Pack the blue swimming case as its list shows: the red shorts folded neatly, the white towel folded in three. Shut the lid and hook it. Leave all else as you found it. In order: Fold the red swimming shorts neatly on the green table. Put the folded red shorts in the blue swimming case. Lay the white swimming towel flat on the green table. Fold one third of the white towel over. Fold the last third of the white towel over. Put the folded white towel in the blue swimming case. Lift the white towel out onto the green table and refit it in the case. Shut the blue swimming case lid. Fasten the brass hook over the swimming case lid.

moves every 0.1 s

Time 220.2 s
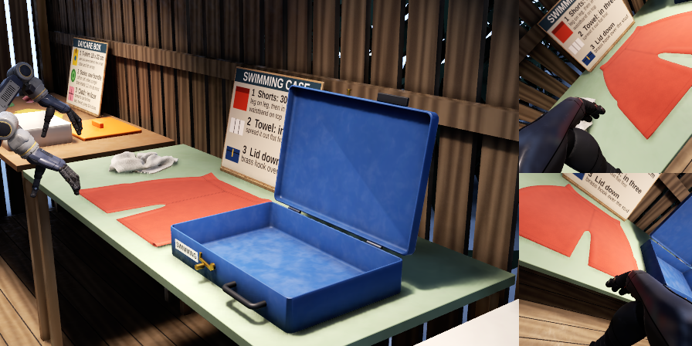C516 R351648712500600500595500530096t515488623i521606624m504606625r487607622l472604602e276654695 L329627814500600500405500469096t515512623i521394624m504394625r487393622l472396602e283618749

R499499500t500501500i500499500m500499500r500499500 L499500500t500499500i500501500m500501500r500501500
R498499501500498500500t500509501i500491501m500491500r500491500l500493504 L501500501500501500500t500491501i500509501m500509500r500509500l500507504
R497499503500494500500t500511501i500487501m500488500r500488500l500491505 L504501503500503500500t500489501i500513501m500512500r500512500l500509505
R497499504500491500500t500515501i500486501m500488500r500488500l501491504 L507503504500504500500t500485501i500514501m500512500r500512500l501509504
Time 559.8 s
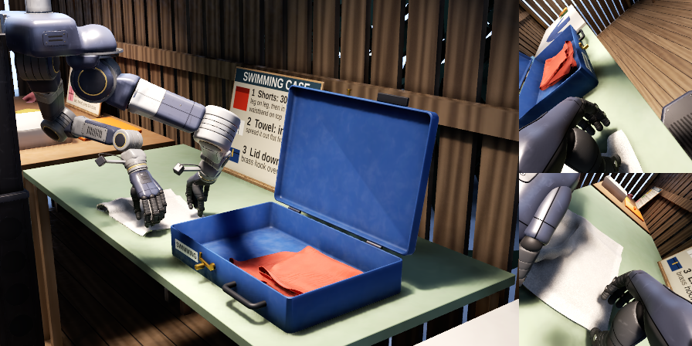C516 R451668729496600508457491590046t515516624i521577626m504577625r487578622l473580609e474586634 L415668706497600504440495580046t515484625i521422625m504422625r487423622l472420609e340610771

hold
hold
R499502499 L499502499
R499505499 L498505499499500499500
R499506499 L498507499
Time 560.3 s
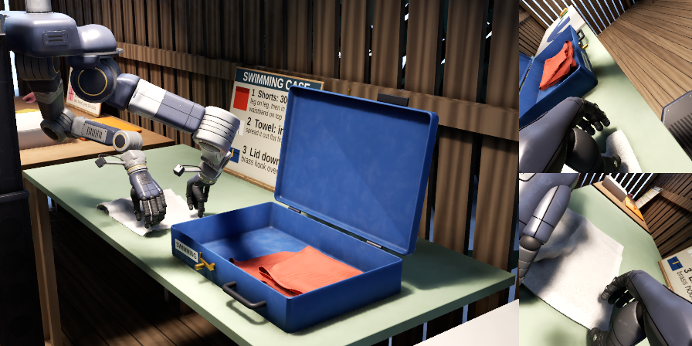C516 R452669729496600508457491590046t515516624i521577626m504577625r487578622l473580609e473587634 L415669706497600503440496580046t515484625i521422625m504422625r487423622l472420609e340611771

R499507499 L498507499499499499500
R500509499 L498508499498500499500
R500509499 L498509499498500499500
R499508499 L498509499499500499500
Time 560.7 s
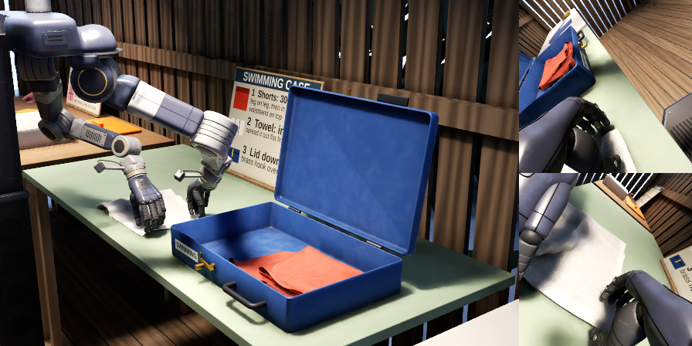C516 R452673729496600508457491590046t515516624i521577626m504577625r487578622l473580609e472590634 L414673706499600501440498580046t515484625i521422625m504422625r487423622l472420609e338611771

R499508499501499500500 L498508498499500498500
R499507499 L499507498
R500505498 L499505499499500499500
L499503499
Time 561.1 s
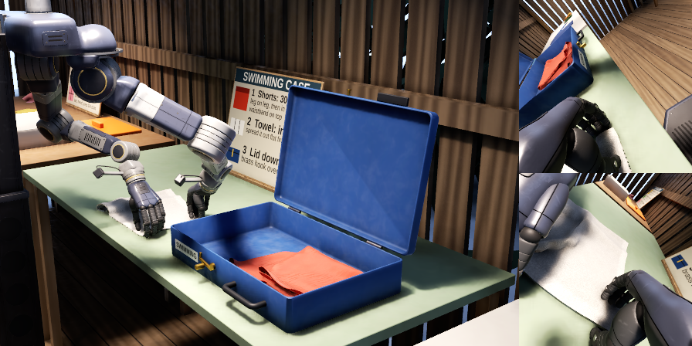C516 R452676729496600509456490589046t515516624i521577626m504577625r487578622l473580609e471592634 L414676705501600500440501580047t514484625i521422625m504422625r487423622l472420609e337611771

R499503499t499500501
hold
Lt501499500
Lt502499500
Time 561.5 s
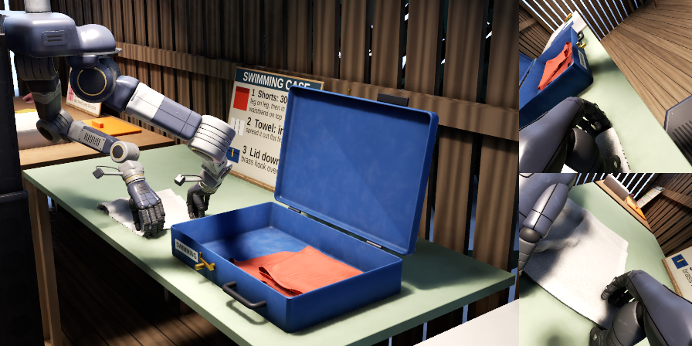C516 R452676729496600508456491589045t515517624i521577626m504577625r487578622l473580609e471592634 L414676705501600500440501580047t514484625i521422625m504422625r487423622l472420609e337611771

L497501498
L495501497
L493501495499501500500
L492501494
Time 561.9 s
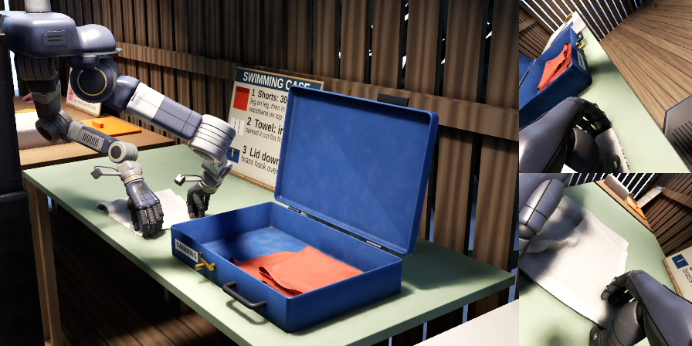C516 R452676729496600508456491589045t515517624i521577626m504577625r487578622l473580609e471592634 L413676704501600499440501580046t514484624i521422625m504422625r487423622l472420609e336611771

L491501494t503500500
L491501494500501500500
L491501494t503500500
L490501494
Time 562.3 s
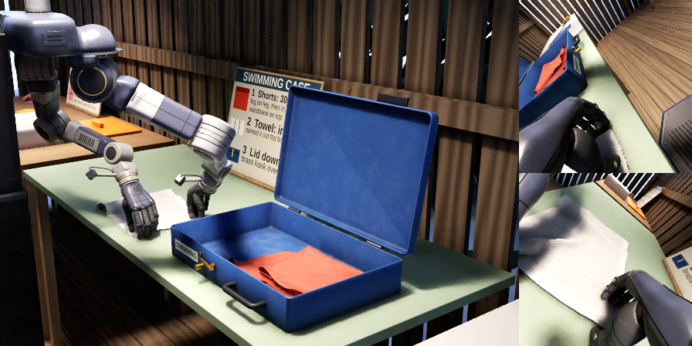C516 R452676729496600508456491589045t515517624i521577626m504577625r487578622l473580609e471592634 L409676702501600500441501581046t515483624i521422625m504422625r487423622l472420609e335611770

L491501494500501501500
Rt499499500 L492501494
L492501494499501500500t503500500
Rt499499501 L494501496
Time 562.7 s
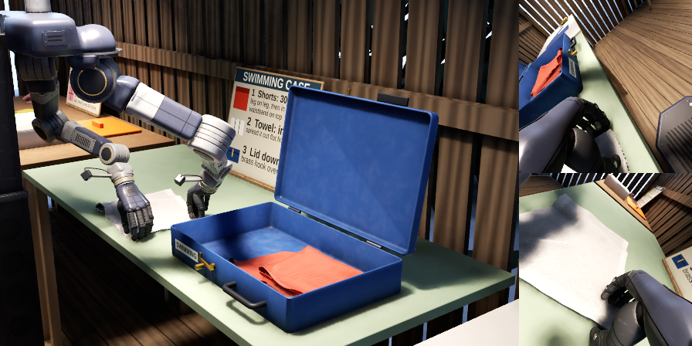C516 R452676729496600508456491589045t515517624i521577626m504577625r487578622l473580609e471592634 L406676700500600500442500581046t515483624i521422625m504422625r487423622l472420609e334611770

L496501498
Rt498499501
hold
Lt502501501
Rt499502499i500497499m500497500r500497500l500497500 Lt501498501i500503500m500503500r500503500l500503500
R500504499t500506499i500496499m500499500r500493500l500493500 Lt500494500m500502500r500505500l500506500
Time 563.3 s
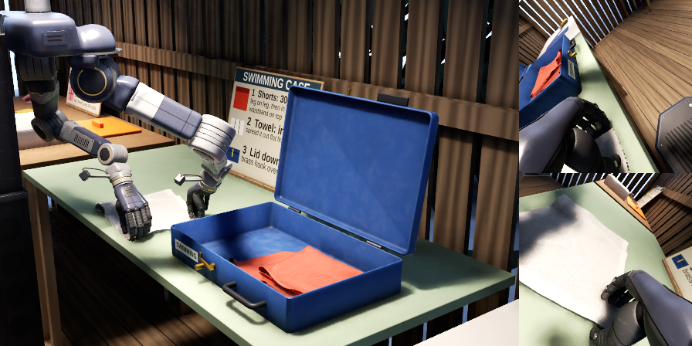C516 R452675729496600508456491589045t515517625i521576626m504577625r487577622l473579609e471592634 L405676699501600499442501582045t515483624i521423625m504423625r487423622l472421609e333610770

Rt500512498i500493499m500498500 L499502500501500501500t500497500i500503500m500503500r500504500l500503500
Rt501520496i500491499m500497499 Lt500495499i500502500r500505500l500505500
R499503500502500501500t501522495i500491498m500495499r500498500l500498500 Lt501487498i500506499m500504499
Rt502523493i500488497m500492498r500497500l500497500 L500501499501500500500t500495500i500505500m500505500l500504500
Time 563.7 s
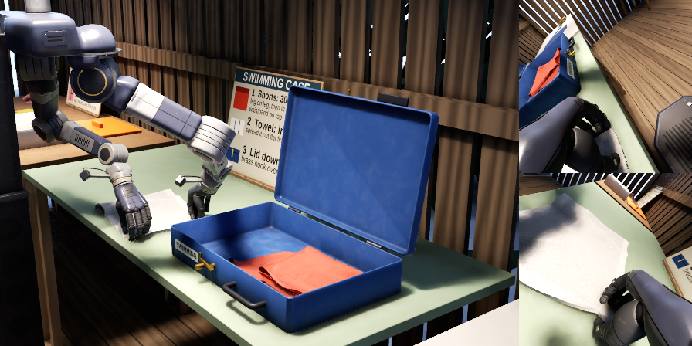C516 R452676729496600509456490589022t516534621i521567624m504573624r487571621l472573609e470593634 L405676699500600500442499582038t515480624i521427625m504426625r487429622l472427609e334611770

Rt501517494i500489497m500492498r500496500l500495500 L500501499501500501500t500496500i500504500m500505500r500504500l500504500
R499500498501500500500t501512496i499490498m500493499r500495500l500495500 Lt500498501i500503501m500504501
Ri499492499m500494500r500495500l500495500 L499501499501500500500i500504500m500505500r500505500l500505500
Rt501508498m500495500r500495500l500496500 L499501499501500500500t500496500i500505500m500505500
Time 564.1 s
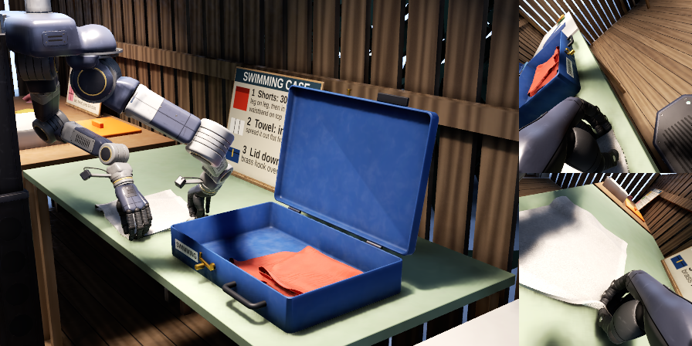C516 R452676729495599510456489589004t517544619i520561623m504566623r487566622l472567609e470594633 L405676699499600502442498582029t515476625i521432626m504432626r487433622l472431609e334611770

Rt501510497i500490498m500494500r500495500l500496500 L499501499501500501500t500495500i500506500m500506500r500505500l501505500
R500500499501499500500t501511496i500490497m500495499r500496500l500496500 Lt501494500i500505500m500505500
Rt501512495i500488497m500495499r500496500l500496500 L500501500501500501500t501494500i500505500m500506500r500505500l500505500
Rt501513494i500488496m500495499r500497500l500496500 Lt501493500i500504500
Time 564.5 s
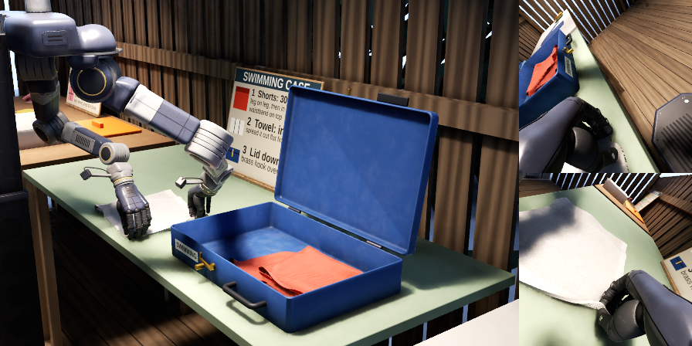C516 R452676729495599511455488589001t517545620i521560624m504561623r487560622l472562609e469595632 L405676699497600503442496582019t515473625i521439625m504438626r487438622l473436609e335612769

R499501500500500501500i499487496r500497500 L500502499501500500500t500493500i500505500m500506500r500505500l500505500
Rt501514494m501495499l500498500 Lt500493500
Rt501515494i499487496r500498500l500498500 L500502499501500501500t501491498i500504499m500503499r500507500l500506500
R500501499501500500500i500486495r500498500 Lt502479493i499509497m500506497r500507500l500507500
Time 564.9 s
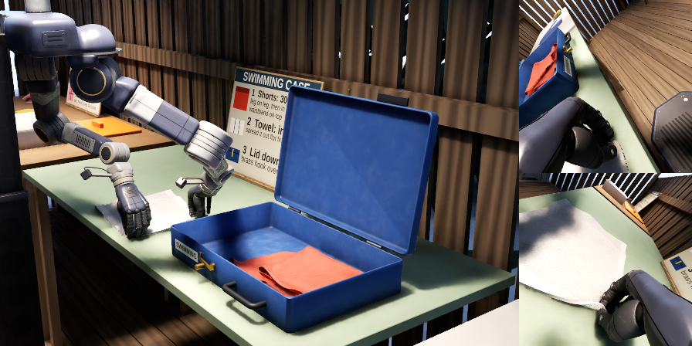C516 R452676729494599511456487589000t516545620i520560625m504559624r487558622l472559609e469595632 L405676699497600505442494581010t514468625i521444625m504443626r487444622l472442609e335613768

R500501499t502516493m500495498 L500502499501500501500t504471488i499514494m500508496
Ri499485494m500494498r500498500l500498500 Lt504472488i499514495m500508497
R499501499500499500500
L499501500t503475489i499512495
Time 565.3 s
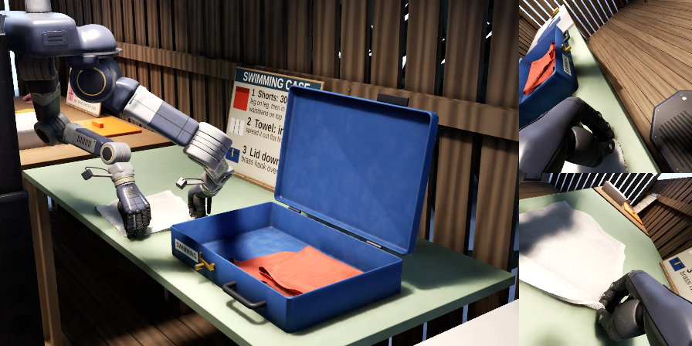C516 R452676729494599512455486588000t517545621i520560625m504559624r487555622l472557609e468596631 L406676699496600506442493581000t515459623i521448624m504445625r487448622l472447609e336613768

Rt501516492 Lt503477489i499512494m501509496r501503499l500502500
hold
Li500512495
hold
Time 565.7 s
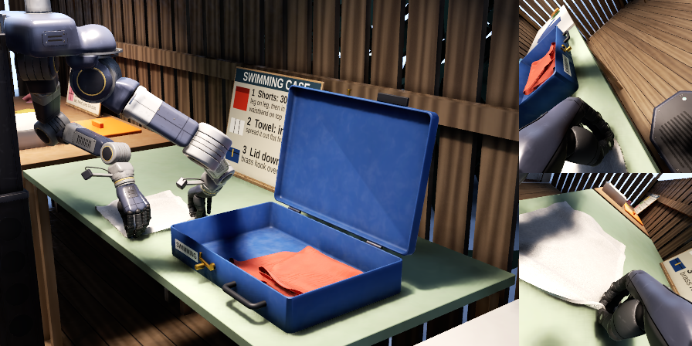C516 R452676729494599513455486588000t516545621i520560625m504559624r487555622l472557609e468596631 L406676699496600506442493581000t516456622i520448624m504445625r488450622l472449609e336613768

hold
L499498501
L498495501
L498492501
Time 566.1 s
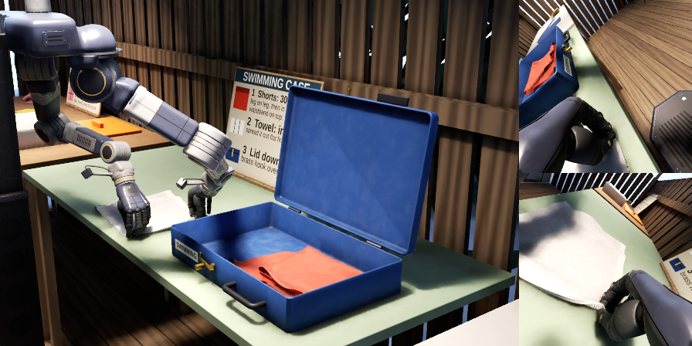C516 R452676729493599513455486588000t516545621i520560625m504559624r487555622l472557609e468596631 L405675700496600506442493581000t515454621i523449625m504446625r488450622l472449609e336613769

L498489501499500499500r500501500
L499490502
L499492501499500499500r500501500l500501500e496498501
L499495500
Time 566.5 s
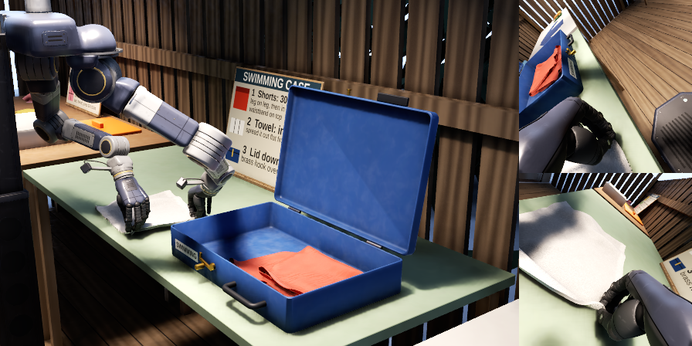C516 R452676729494599512455486588000t516545621i520560625m504559624r487555622l472557609e468596631 L405672700497600505442494582000t515453621i523449625m504447625r488451622l472449609e334611770

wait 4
L499500500
hold
hold
hold
R500494502 L500494502499500500500
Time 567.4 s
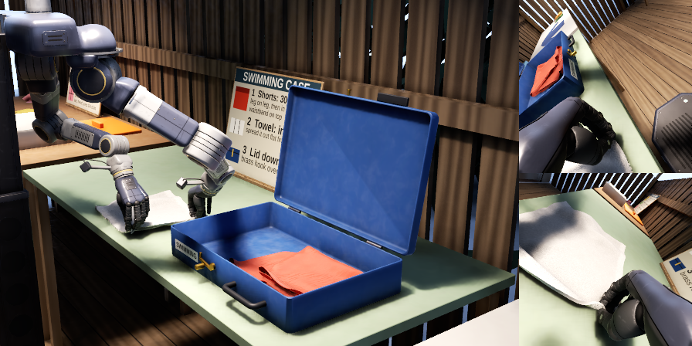C516 R452676729494599512455486588000t516545621i520560625m504559624r487555622l472557609e468596631 L405671700497600504442495582000t515453621i523449625m504447625r488451622l472450609e334611770

R500486504 L501488504499500499500
R500481506i500484494 L501484505499500499500
R500478507r500499500 L501482505498500499500
R501476507501500500500t502517493 L501480505498500498500
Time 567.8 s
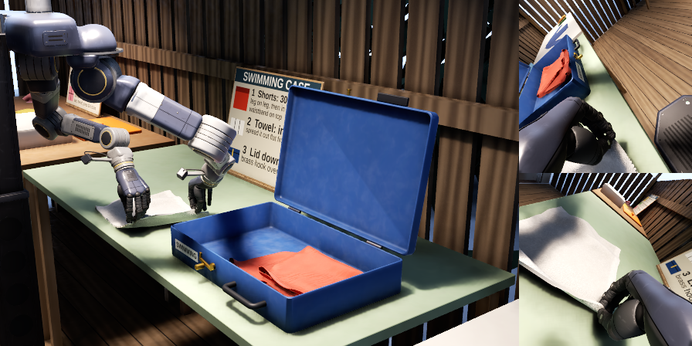C516 R452670731494599512455486588000t517545621i520560625m504556623r487555622l472557609e472591633 L406665702498600502442497582000t515453621i523449625m504447625r488452622l472450609e333609772

R502474507 L502478505498500498500
R502472506t502517492l501499500 L503475506497500498500
R503471506501500501500i499482494m500498500r500499500 L503474505497500498500e497494505
R503469505 L504472505496500498500e497495504
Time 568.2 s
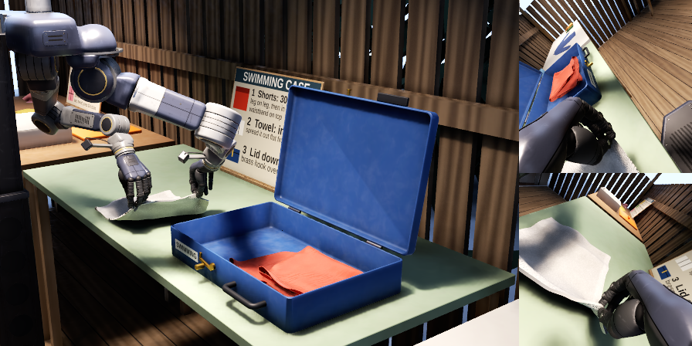C516 R453657735493599514455485588000t516546621i521561625m504554622r487554622l473556609e475583634 L408654705502600498442503582000t515453621i523449625m504447625r488452622l472450609e332605775

R504467504502500501500t502517492l500499500 L504470506496500498500
R505467504503500501500m500498500r500499500l500499500e504489496 L505468506496500497500
R506466504503500501500t502518491i500481493e503491496 L505467505496500496500
R507465504503500502500r500499500l500499500 L506465505495499496500
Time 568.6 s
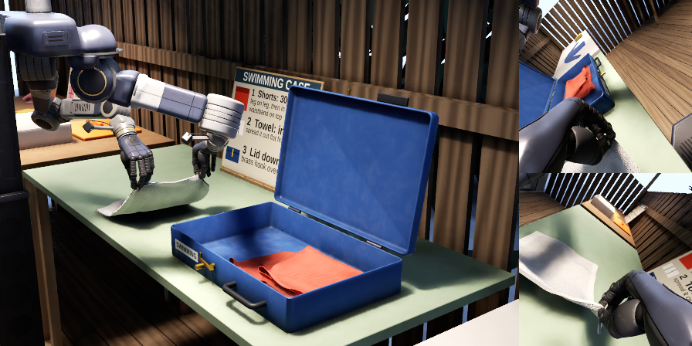C516 R456642737492598517455481587000t516546621i520560626m504552623r487553622l473555609e477577632 L410640708506599491443511581000t515453621i523449625m504447625r488452622l472450609e331602778

R507465504503500502500r500499500l500499500 L506465506495499497500
R507465504504500502500t502518491r500499500 L506465505494499497500
R508464503504500502500l500499500 L506464504495500496500
R508464502504500502500m500498499 L507464503495500496500
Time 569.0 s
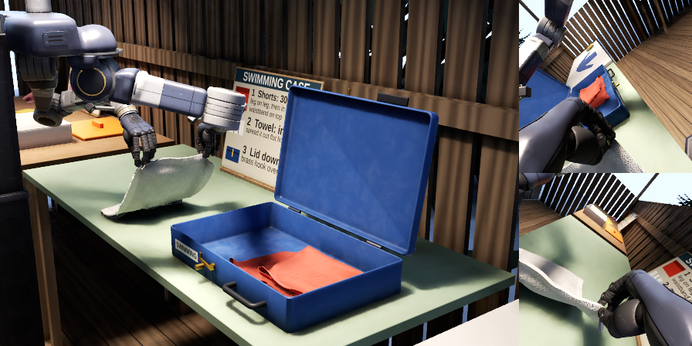C516 R459626739489597522456475586000t516547621i522560626m504552623r487552622l473554609e478572630 L413624710512598483443521579000t515453621i523449625m504448625r488452622l472450609e331600780

R507464502504500502500 L506465502495500497500
R506465502503500501500 L506465502495500497500
R506466501503500501500 L506466502496500497500
R505467501503500502500 L505467503496499497500e510489508
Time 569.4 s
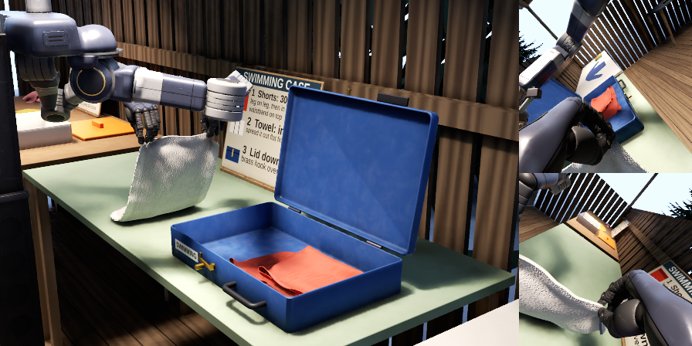C516 R462611740486595527456470585000t516547621i522560626m504551623r487552622l472553609e479567629 L417608711517596476444529578000t515453621i523449625m504448624r488452622l472450609e336597782

R506467501504500502500 L505468502496500497500e510488508
R505468500504500502500 L505469501496500497500e511489507
R505470500503500502500i498481493 L504470501497500498500
R505472500503500501500 L504472501497500498500
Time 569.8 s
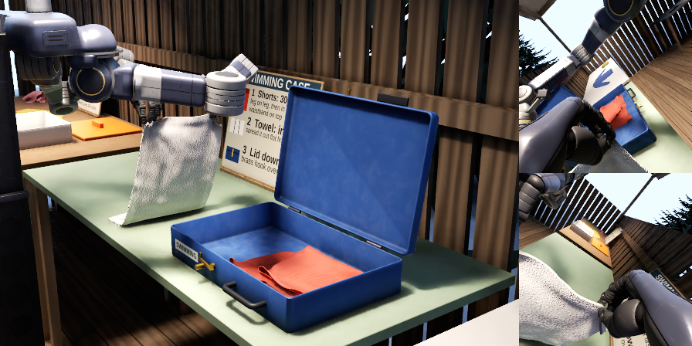C516 R465597741483593532457464583000t516547621i522560626m504551622r487552622l472553609e480563628 L419594712520594471445535576000t514453621i523449625m504448624r488452622l472450609e340592786

R504473500503500501500 L504473501497500497500
R503475500503500502500t502518491r500499500e500498500 L503475500497500498500
R503476500e500499501 L502478500497500498500
R503480499502500501500e501495503 L502480500
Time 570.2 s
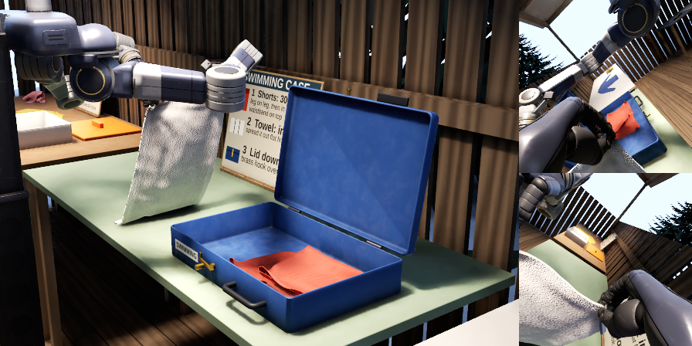C516 R467586741481591536458460581000t516547621i522559626m504551622r487551622l472553609e480561628 L421583713524591467446540574000t514453621i523449625m504448624r488452622l472450609e344588788

R502483500502500501500e501495502 L502483500498500499500
R501489500 L501490500
hold
hold
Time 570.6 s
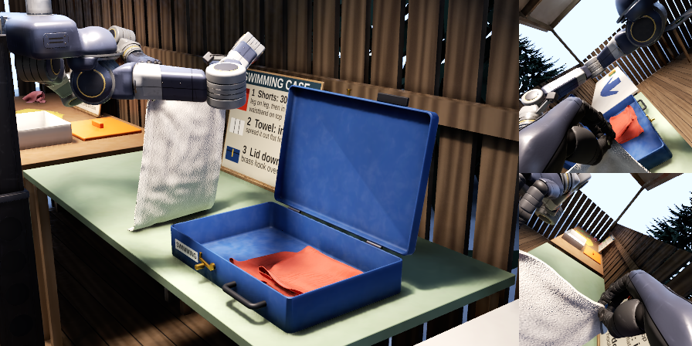C516 R468581742481591537459458581000t516547621i522559626m504551622r487551622l472553609e480559628 L422578713524591466447542573000t514453621i523449625m504448624r488452622l472450609e347586790

hold
hold
hold
R499500499
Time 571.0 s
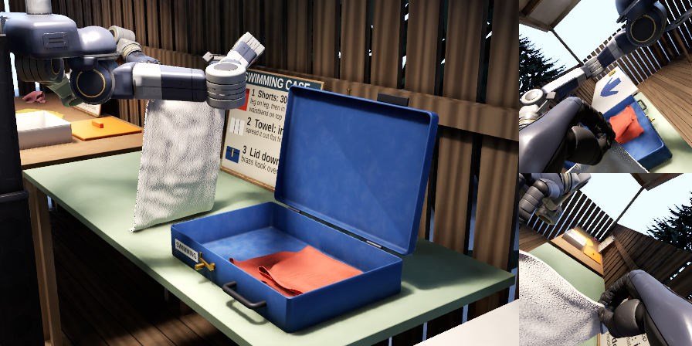C516 R468581742481591537459458581000t516547621i522559626m504551622r487551622l472553609e480559628 L422578713524591466447542573000t514453621i523449625m504448624r488452622l472450609e347586789

hold
hold
R498500499
L499499499
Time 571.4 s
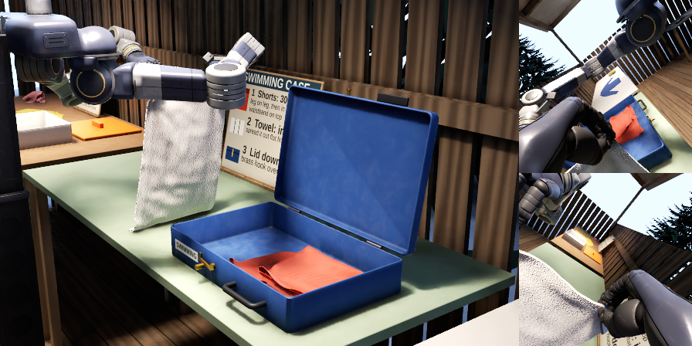C516 R468581742481591537459458581000t516547621i522559626m504551622r487551622l472553609e480559628 L422578713524591466447542573000t514453621i523449625m504448624r488452622l472450609e347586789

R499498499 L499497499
R499492499e500494501 L499493499e500494500
R499485499e500487501 L499487499e499487499
R499480499e500481501 L499480499e499481499
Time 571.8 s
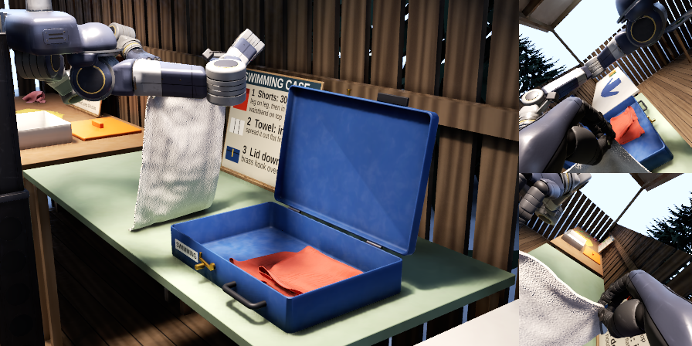C516 R468579742481591537459458581000t516547621i522559626m504551622r487551622l472553609e480556628 L422576713524591466447542573000t514453621i523449625m504448624r488452622l472450609e347583789

R499476499e500477501 L498475499e501477500
R499472499e500474502 L499471499e503474501
R499473499e500476502 L499473499e502475501
R499475500e500478502 L499476499e501478500
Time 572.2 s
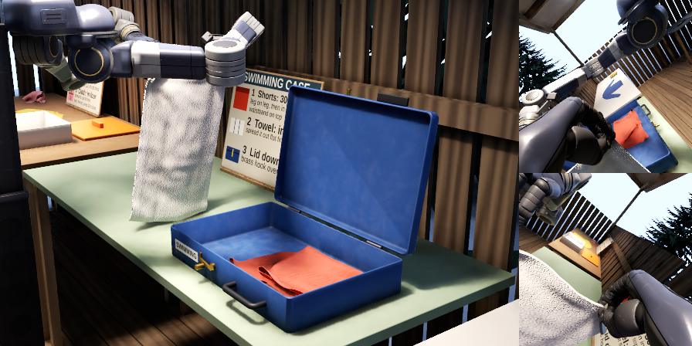C516 R468566742481591537459458581000t516547621i522559626m504551622r487551622l472553609e480545628 L422563713524591466447542573000t514453621i523449625m504448624r488452622l472450609e348572790

R499476500e500478501 L499477499e500478500
R498478499e500478501 L499478499e500479500
R498478499e500479500 L499479499e500479500
R499478499e500480501 L499479499e500480500
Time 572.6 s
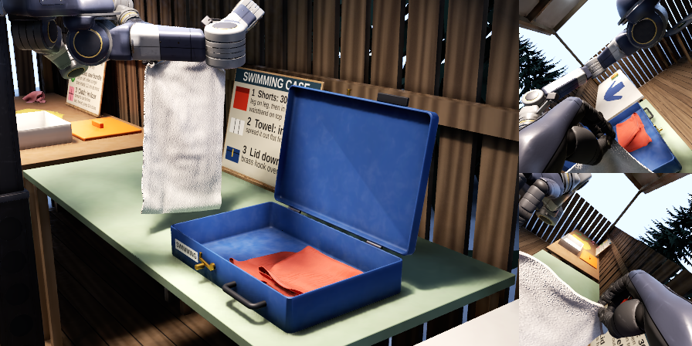C516 R468558742481591537459458581000t516547621i522559626m504551622r487551622l472553609e480535628 L422555713524591466447542573000t514453621i523449625m504448624r488452622l472450609e348562790

R499478499e500480501 L499478499e500480500
R499479499e500480501 L499478500e500480500
R499480499e500481501 L499480499e499481500
R499484499e500483501 L499484499e497483498
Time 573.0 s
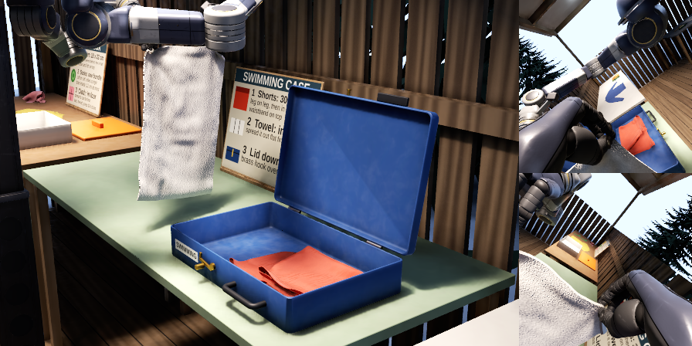C516 R468547742481591537459458581000t516547621i522559626m504551622r487551622l472553609e480526628 L422544713524591466447542573000t514453621i523449625m504448624r488452622l472450609e347553790

R499490499e500489501 L499491499e497490499
hold
hold
L499498499
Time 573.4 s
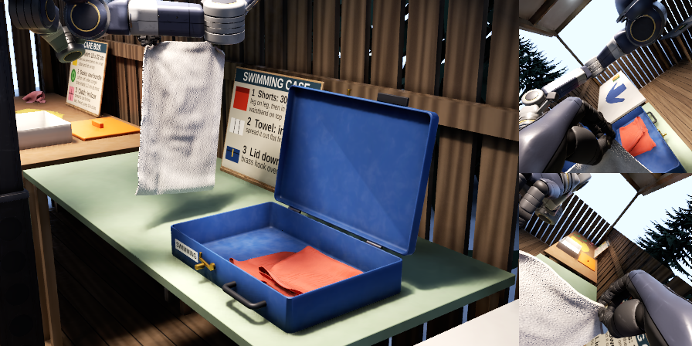C516 R468545742481591537459458581000t516547621i522559626m504551622r487551622l472553609e480523628 L422542713525591466447542573000t514453621i523449625m504448624r488452622l472450609e347550789

hold
hold
R498499499
hold
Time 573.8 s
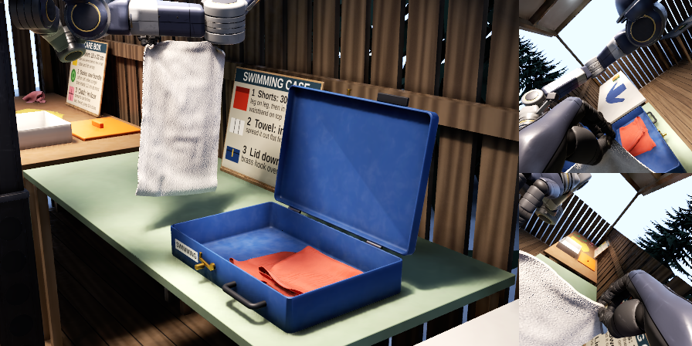C516 R468545742481591537459458581000t516547621i522559626m504551622r487551622l472553609e480523628 L422542713524591466447542573000t514453621i523449625m504448624r488452622l472450609e347550790

hold
hold
hold
hold
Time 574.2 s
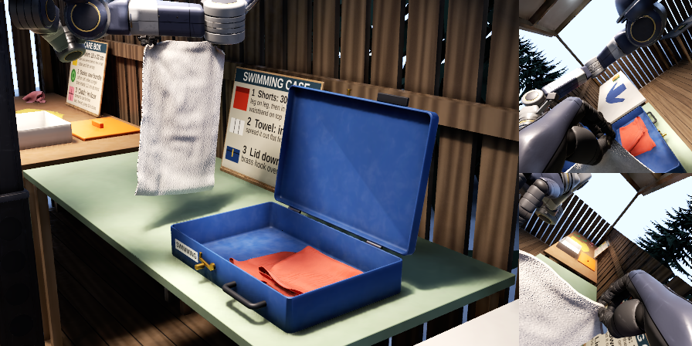C516 R468545742481591537459458581000t516547621i522559626m504551622r487551622l472553609e480523628 L422542713524591466447542573000t514453621i523449625m504448624r488452622l472450609e347550790

hold
hold
hold
hold
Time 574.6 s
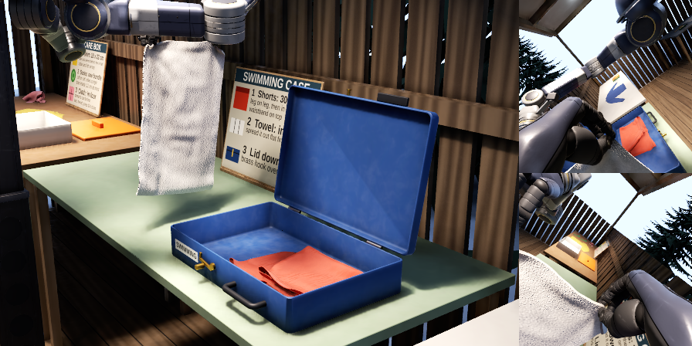C516 R468545742481591537459458581000t516547621i522559626m504551622r487551622l472553609e480523628 L422542713524591466447542573000t514453621i523449625m504448624r488452622l472450609e347550790

hold
hold
hold
hold
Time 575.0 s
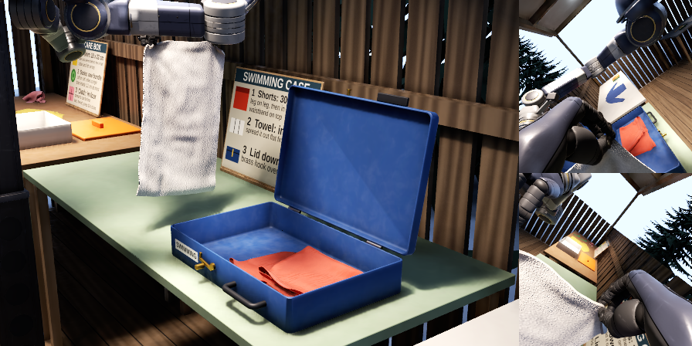C516 R468545742481591537459458581000t516547621i522559626m504551622r487551622l472553609e480523628 L422542713524591466447542573000t514453621i523449625m504448624r488452622l472450609e347550790

hold
hold
hold
hold
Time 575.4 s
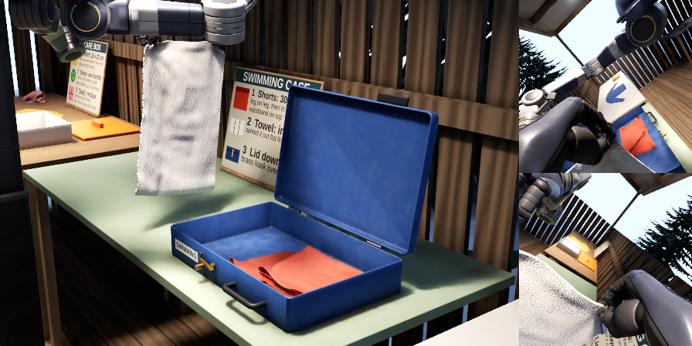C516 R468545742481591537459458581000t516547621i522559626m504551622r487551622l472553609e480523628 L422542713524591466447542573000t514453621i523449625m504448624r488452622l472450609e347550790

hold
hold
hold
hold
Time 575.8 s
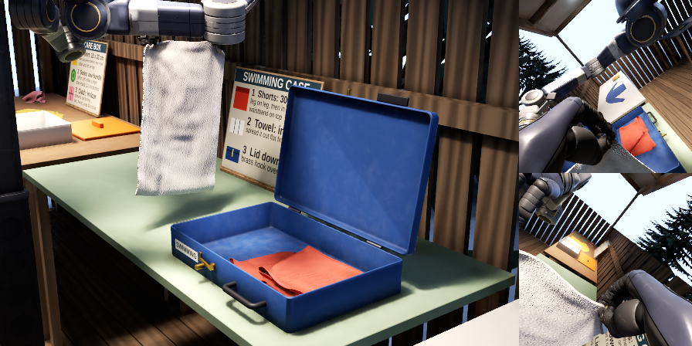C516 R468545742481591537459458581000t516547621i522559626m504551622r487551622l472553609e480523628 L422542713524591466447542573000t514453621i523449625m504448624r488452622l472450609e347550790

hold
hold
hold
hold
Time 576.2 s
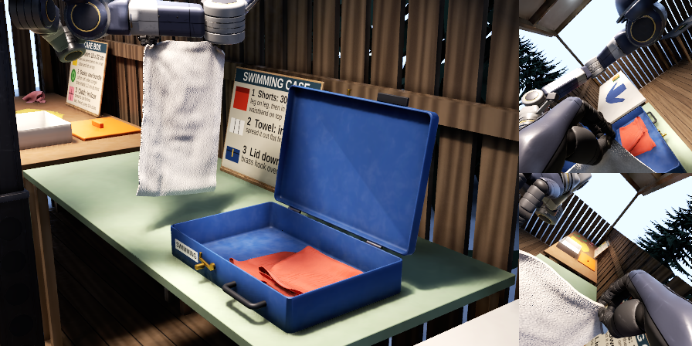C516 R468545742481591537459458581000t516547621i522559626m504551622r487551622l472553609e480523628 L422542713524591466447542573000t514453621i523449625m504448624r488452622l472450609e347550790

R498498498 L498501499
R497497497500500499500 L496502499
R496496497499500499500 L495503498501500500500
R495495496 L495504497502499501500
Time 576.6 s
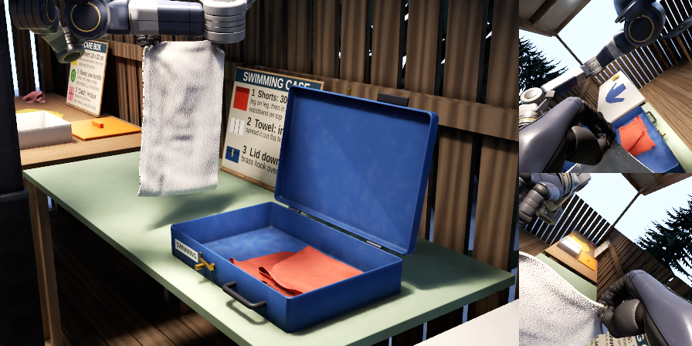C516 R467544741481591537458459581000t516547621i522559626m504551622r487551622l472553609e480522627 L421543713524591466447542574000t514453621i523449625m504448624r488452622l472450609e346550789

R495495496499500499500 L495504497
R496495496498500499500 L495504498502500501500
R496496496498500499500 L495504498
R496496496 L495504498
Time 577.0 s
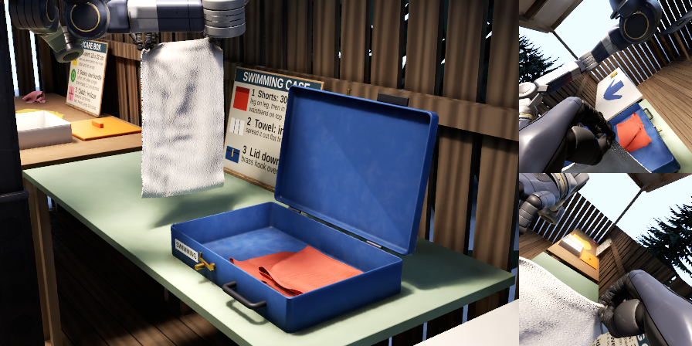C516 R465543739482592535458461582000t516547621i522559626m504551622r487551622l472553609e480519626 L419545712523592469446539574000t514453621i523449625m504448624r488452622l472450609e345550789

R497496497499500499500 L496503498501500501500
R497496497 L497502498
L497501498501500500500
hold
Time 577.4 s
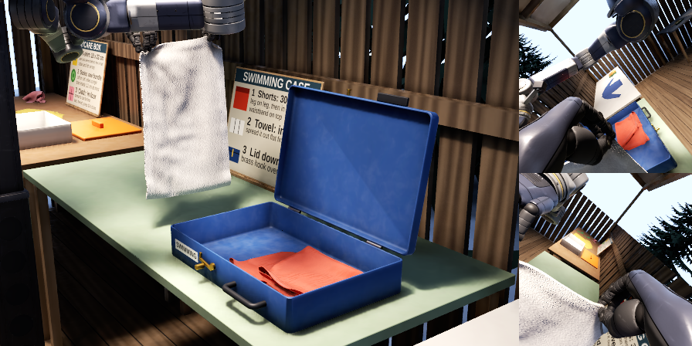C516 R465541739483593534458462582000t516547621i522559626m504551622r487551622l472553609e480518626 L418546711522593470445538575000t514453621i523449625m504448624r488452622l472450609e344550789

hold
hold
hold
B500499500
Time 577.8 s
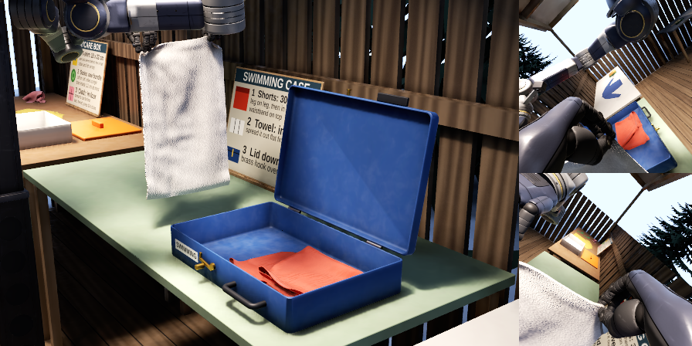C516 R465541739483593534458462582000t516547621i522559626m504551622r487551622l472553609e480518626 L418546711522593470445538575000t514453621i523449625m504448624r488452622l472450609e344550789

B500493500
B500482500
B500469500
B499459500
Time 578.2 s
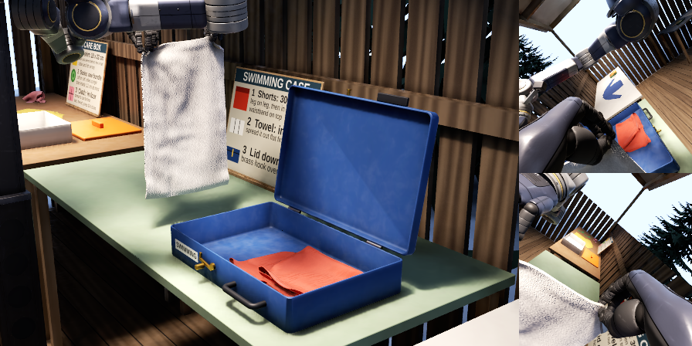C516 R468541735484593533457463583000t516547621i522559626m504551622r487551622l472553609e484518619 L421546707523592469445538574000t514453621i523449625m504448624r488452622l472450609e349550783

B499451500
B499446500
B500443500
B500444500
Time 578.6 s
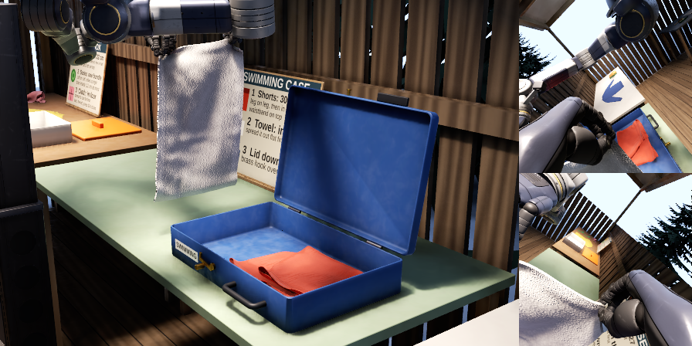C516 R483541713483593534458462582000t516547621i522559626m504551622r487551622l472553609e497518600 L436546685522593470445537575000t514453621i523449625m504448624r488452622l472450609e362550764

B499448500
B499454500
B500462500
B500471500
